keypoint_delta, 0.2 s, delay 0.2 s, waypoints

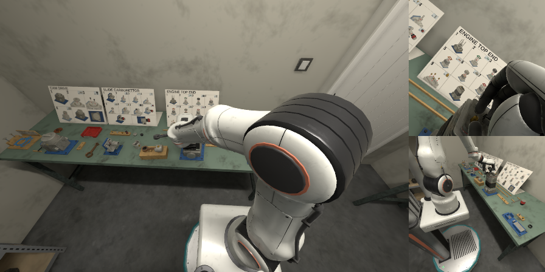R -114 599 547, 0 96 29, -2 -29 96, 5, tips 24 48 154, 25 86 157, 9 61 105, -14 57 94, -30 56 85. Base. Head 3 49. Camera 1634, 0 76 65, 100 0 0

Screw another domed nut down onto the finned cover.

R500503500499498505500501496t500505500i500494499m500500500r500500499l501500500 B500500500
